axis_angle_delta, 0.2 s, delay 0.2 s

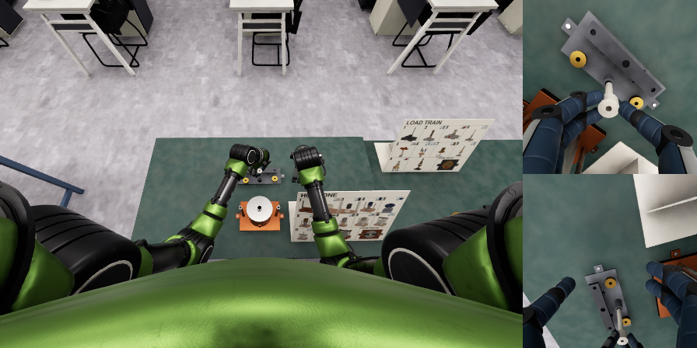R 466 -160 175, 0 0 -100, -98 17 0, 81, tips 0 -49 145, 12 49 147, -12 49 147. L 486 5 128, 0 0 -100, 60 -80 1, 15, tips 0 17 145, 12 -15 147, -12 -15 146. Base. Head 0 66. Camera 92 -1 968, 41 0 -91, 0 -100 0

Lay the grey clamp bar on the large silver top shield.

right position: 3.4 8.3 -3.1; rotation: -0.01 0.03 1.00 6.4; gripper: 4.6; thumb: 0.0 1.9 0.0; index: 0.0 -1.8 0.0; middle: 0.0 -1.8 0.0
left position: -0.7 7.4 5.2; rotation: 0.03 0.02 1.00 8.4; gripper: 0.0; thumb: 0.0 -0.8 -0.3; index: 0.0 0.9 -0.3; middle: 0.0 0.6 -0.2
base: 0.0 0.0 0.0
